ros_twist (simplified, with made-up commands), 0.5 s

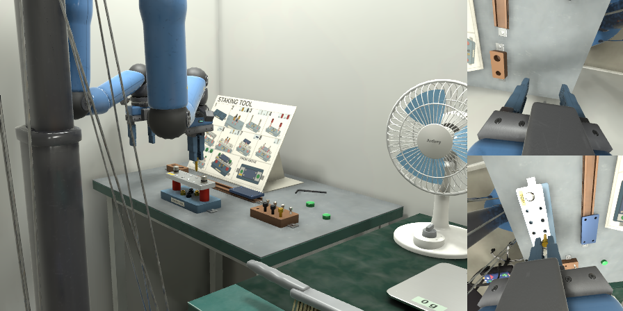R 319 6 145, 0 0 -100, 100 0 0, 12. L 324 322 141, 0 0 -100, -100 0 0, 63. Base. Camera -602 -1268 511, 62 75 -23, 77 -64 0

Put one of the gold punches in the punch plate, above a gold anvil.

right_twist: {linear: {x: 0.000, y: 0.002, z: -0.015}, angular: {x: 0.00, y: 0.00, z: 0.00}}
right_gripper: {position: 0.000}
left_twist: {linear: {x: 0.000, y: 0.000, z: 0.000}, angular: {x: 0.00, y: 0.00, z: 0.00}}
left_gripper: {position: 0.063}
cmd_vel: {linear: {x: 0.000, y: 0.000}, angular: {z: 0.000}}
